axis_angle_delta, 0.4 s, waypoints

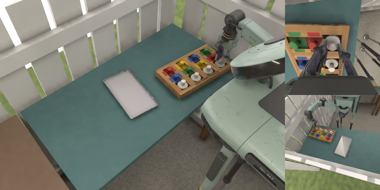R 513 -370 76, 0 -1 -100, -100 2 0, 28. Base. Camera -24 569 996, 50 -38 -78, -61 -80 0

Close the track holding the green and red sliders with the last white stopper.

position: 0.0 0.0 6.6; gripper: 6.0
base: 0.0 0.0 0.0
